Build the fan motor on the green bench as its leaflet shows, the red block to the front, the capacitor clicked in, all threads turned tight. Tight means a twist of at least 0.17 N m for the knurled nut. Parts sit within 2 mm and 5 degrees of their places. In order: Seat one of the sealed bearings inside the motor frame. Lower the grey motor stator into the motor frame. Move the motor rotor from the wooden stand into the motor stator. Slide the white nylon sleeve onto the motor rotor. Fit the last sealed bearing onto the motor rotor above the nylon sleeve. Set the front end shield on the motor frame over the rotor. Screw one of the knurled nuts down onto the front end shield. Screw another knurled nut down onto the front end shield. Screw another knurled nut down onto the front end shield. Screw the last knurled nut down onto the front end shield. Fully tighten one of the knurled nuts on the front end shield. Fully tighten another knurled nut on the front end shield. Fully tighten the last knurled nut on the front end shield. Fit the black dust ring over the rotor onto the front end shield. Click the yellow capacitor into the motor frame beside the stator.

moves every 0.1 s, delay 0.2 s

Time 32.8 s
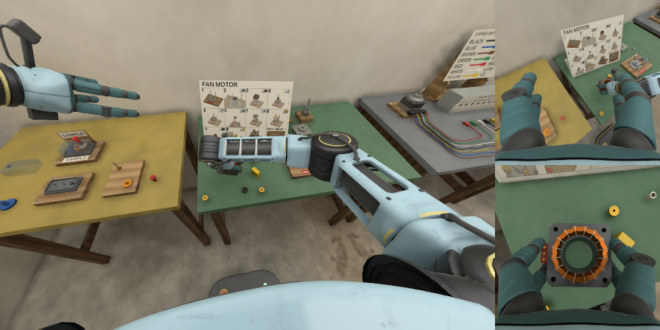C552 R484632356509590543599494491087t519447631i519550632m481549632r481455632e553570314 L427550339535557574590500457112t519566631i519434631m481434631r481566631e384573250

R501477487493476501500
R501478486494476502500
R501478485495476502500
R501478485496476503500
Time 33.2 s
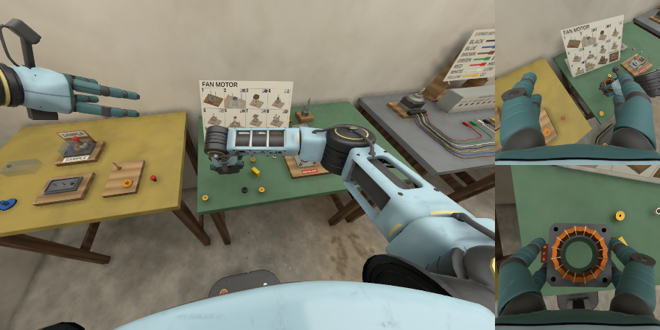C552 R484627352499593538599495514087t519447631i519550632m481549632r481455632e558567315 L427550339535557574590500457112t519566631i519434631m481434631r481566631e384573250

R501479485497476503500
R501480485497476503500
R501480484498475504500
R501480484499475504500
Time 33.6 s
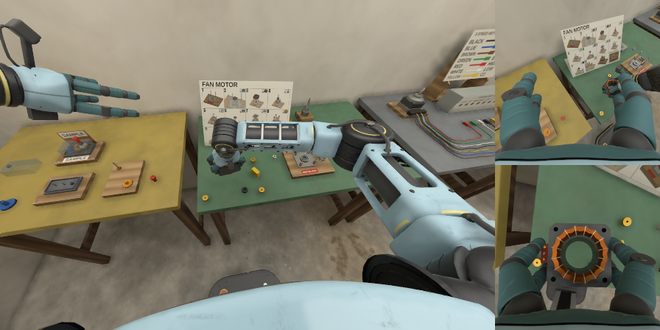C552 R484622348488594532592499539087t519447631i519550632m481549632r481455632e565565316 L427550339535557574590500457112t519566631i519434631m481434631r481566631e384573250

R501481483500476504500
R501482483500476505500
R501483482501476505500
R500484482501477505500
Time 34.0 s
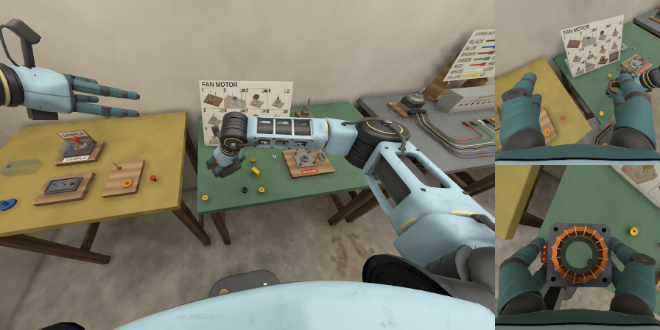C552 R483616343476594526578503562087t519447631i519550632m481549632r481455632e572563315 L427550339535557574590500457112t519566631i519434631m481434631r481566631e384573250

R501486483502479505500
R501489486501484504500
R501492489501488503500
Rt499541496i501444486m501446487r501546489
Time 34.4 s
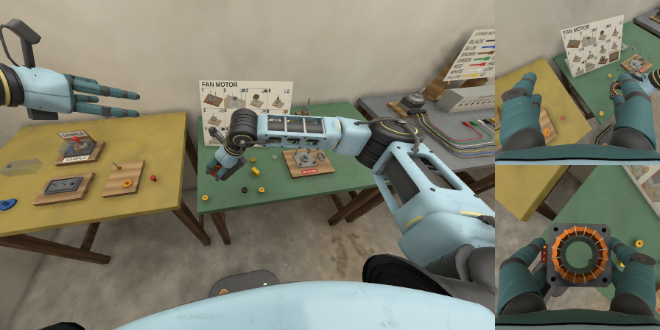C552 R483613338465592520560506580087t519447631i519550632m481549632r481455632e577562315 L427550339535557574590500457112t519566631i519434631m481434631r481566631e384573250

Ri501444486m501446487r501546489
Ri501444486m501446487r501546489
Ri501444486m501446487r501545489
Ri501444486m501446487r501545489
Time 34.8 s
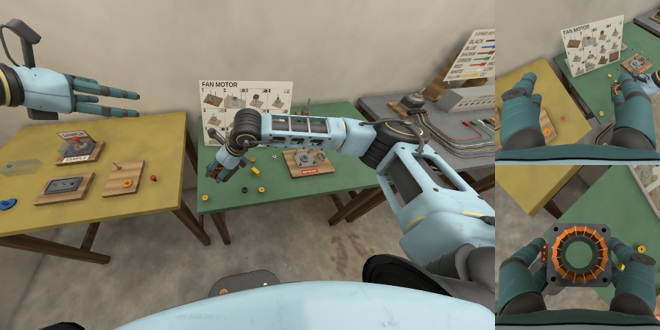C552 R483612336462591517554506584087t519447631i519550632m481549632r481455632e579562314 L427550339535557574590500457112t519566631i519434631m481434631r481566631e384573250

Ri501444486m501446487r501545489
Ri501444486m501446487r501545489
Ri501444486m501446487r501545489 B501496501
Ri501444486m501446487r502545489 B502489503
R503496499i501444486m502446487r502545489 B503480506
Ri502444486m502446487r502545489 B504472509
Ri502444486m502446487r502545489 B505464511
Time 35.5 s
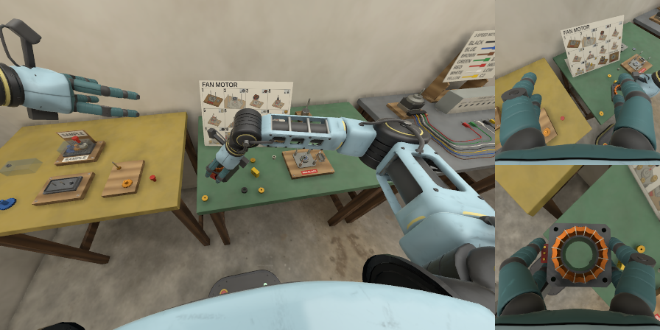C552 R483612336463591517554506584087t519447631i519550632m481549632r481455632e581563314 L427550339535557574590500457112t519566631i519434631m481434631r481566631e385573250

Ri502444486m502446487r502545489 B507457513
Ri502444486m502446487r502545489 B508451515
Ri502444486m502446487r502545489 B509446516
Ri502444486m502446487r502545489 B510441518
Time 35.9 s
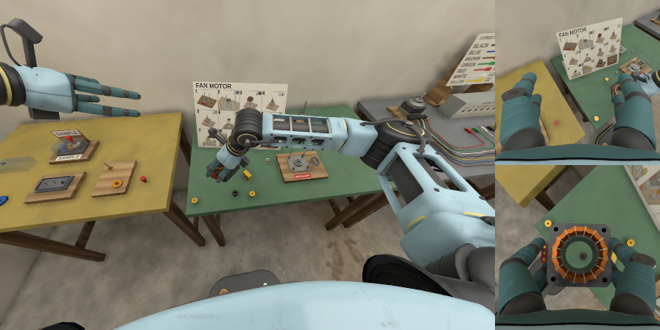C552 R483612336462591517554506584087t519447631i519550632m481549632r481455632e582562316 L428550340535557574590500457112t519566631i519434631m481434631r481566631e387573251

Ri502444486m502446487r502545489 B511437519
Ri502444486m502446487r502545489 B511433520
Ri502444486m502446487r502545489 B511431521
Ri502444486m502446487r502545489 B512429522
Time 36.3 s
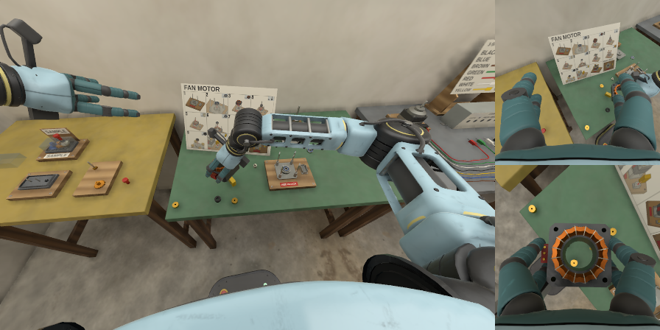C552 R483612336462591517554506584087t519447631i519550632m481549632r481455632e580562314 L427550340535557574590500457112t519566631i519434631m481434631r481566631e384573250

Ri502444486m502446487r502545489 B512429522
Ri502444486m502446487r502545489 B512430521
Ri502444486m502446487r502545489 B511432521
Ri502444486m502446487r502545489 B511434520
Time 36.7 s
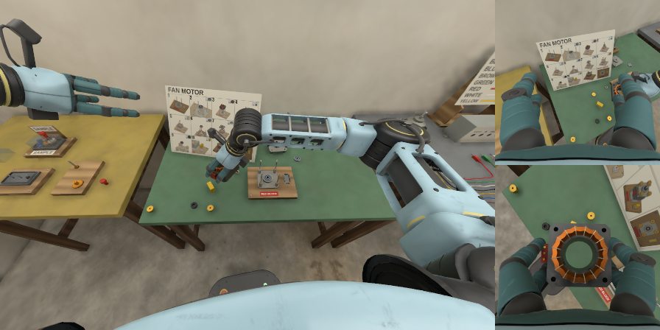C552 R483612336462591517554506584087t519447631i519550632m481549632r481455632e579562314 L427550339535557574590500457112t519566631i519434631m481434631r481566631e384573250

Ri502444486m502446487r502545489 B511437519
Ri502444486m502446487r502545489 B510441518
Ri502444486m502446487r502545489 B509447517
Ri502444486m502446487r502545489 B507453515
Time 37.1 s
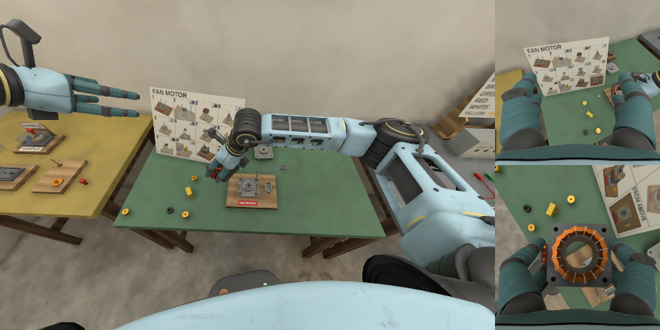C552 R483612336462591517554506584087t519447631i519550632m481549632r481455632e579562314 L427550339535557574590500457112t519566631i519434631m481434631r481566631e383573250

Ri502444486m502446487r502545489 B506459512
Ri502444486m502446487r502545489 B505466510
Rt499542495i502444486m502446487r502545489 B504474508
Ri502444486m502446487r502545489 B503482506
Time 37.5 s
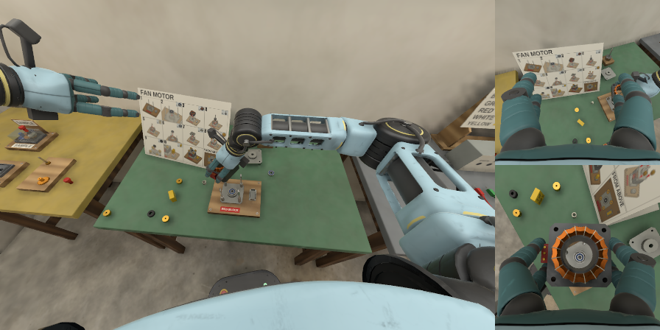C552 R483612336462591517554506584087t519447631i519550632m481549632r481455632e579562314 L427550339535557574590500457112t519566631i519434631m481434631r481566631e383573249

Ri502444486m502446487r502545489 B502490503
Ri502444486m502446487r502545489
Ri502444486m502446487r502545489
Ri502444486m502446487r502545489
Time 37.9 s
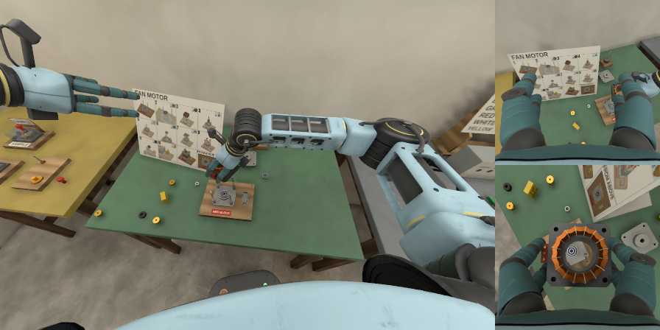C552 R482612336462591517554507584087t519447631i519550632m481549632r481455632e578562314 L427550339535557574590500457112t519566631i519434631m481434631r481566631e383573250

Ri502444486m502446487r503545489
Ri502444486m502446487r503545489
Ri502444486m502446487r503545489
Ri502444486m503446487r503545489
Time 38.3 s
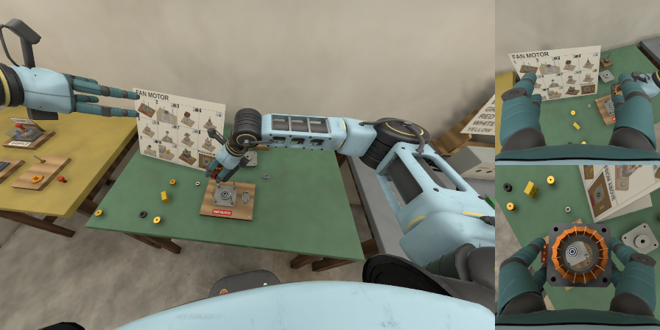C552 R483612336462591517554506584087t519447631i519550632m481549632r481455632e580562314 L427550339535557574590500457112t519566631i519434631m481434631r481566631e384573250

Ri502444486m503446487r503545489
Ri503444486m503446487r503545489
Ri503444486m503446487r503545489
Ri503444486m503446487r503545489
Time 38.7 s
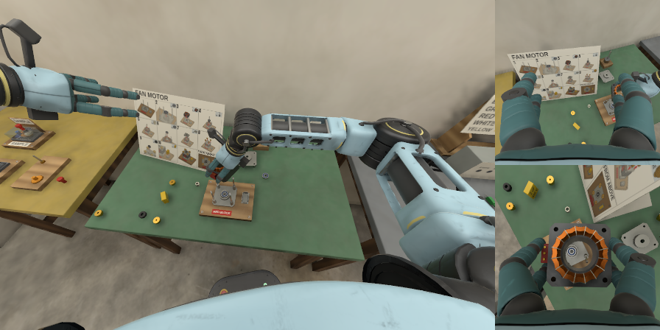C552 R483612336462591517554506584087t519447631i519550632m481549632r481455632e579562314 L427550339535557574590500457112t519566631i519434631m481434631r481566631e384573250

Ri503444486m503446487r503545489
Ri503444486m503446487r503545489
Ri503444486m503446487r503544489
Ri503444486m503446487r503544489e498507499
Ri503444486m503446487r503544489e496522496
Ri503444486m503446487r503544489e494537492
Ri503444486m503446487r503544489e491547488
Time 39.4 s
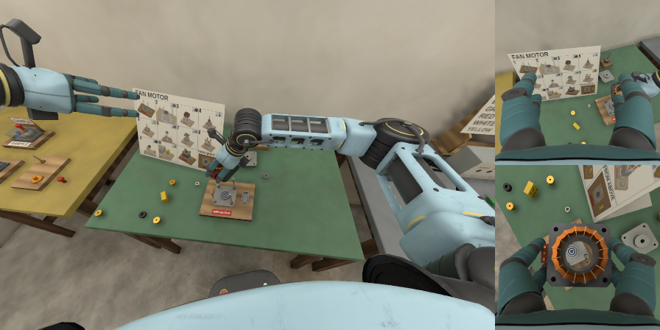C552 R483612336462591517554506584087t519447631i519550632m481549632r481455632e579563314 L427550339535557574590500457112t519566631i519434631m481434631r481566631e384573250

Ri503444486m503446487r503544489e487551484
Ri503444486m503446487r503544489e484551481
Ri503444486m503446487r503544489e480549479
Ri503444486m503446487r503544489e483537482
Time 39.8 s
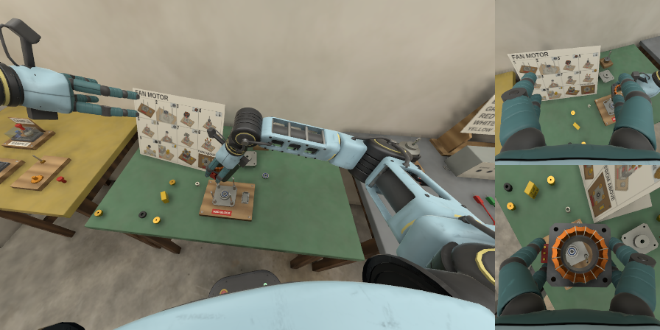C552 R483611336462591517553506584087t519447631i519550632m481549632r481455632e577575311 L427550339535557574590500457112t519566631i519434631m481434631r481566631e384573250

Ri503444486m503446487r503544489
Ri503444486m503446487r503544489
Ri503444486m503446487r503544489
Ri503444486m503446487r503544489
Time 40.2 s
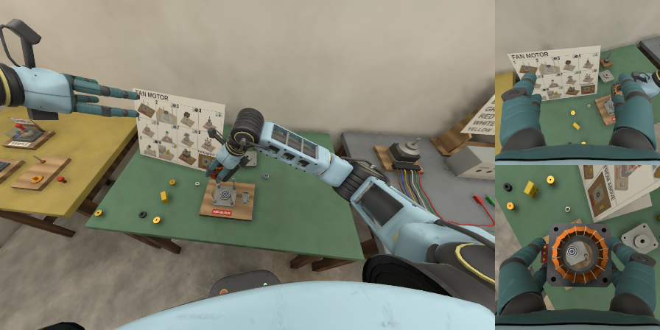C552 R483612336462591517554506584087t519447631i519550632m481549632r481455632e572588305 L427550339535557574590500457112t519566631i519434631m481434631r481566631e384573250

Ri503444486m503446487r503544489
Ri503444486m503446487r503544489
Ri503444486m503446487r503544489
R502497497501498501500i503444486m503446487r503544489
R502498496501496501500i503444486m503446487r503544489
R501499493502492503500i503444486m503446487r503544489
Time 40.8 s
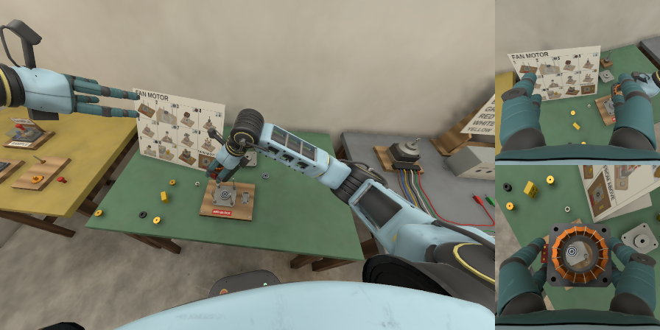C552 R483612336462591517553506584087t519447631i519550632m481549632r481455632e572589305 L427550339535557574590500457112t519566631i519434631m481434631r481566631e384573250

R501501491502488504500t499543495i503444486m503446487r503544489
R501502489504484505500i503444486m503446487r504544489
R501503488504481506500i503444486m503446487r504544489
R501504488505480507500i503444486m503446487r504544489
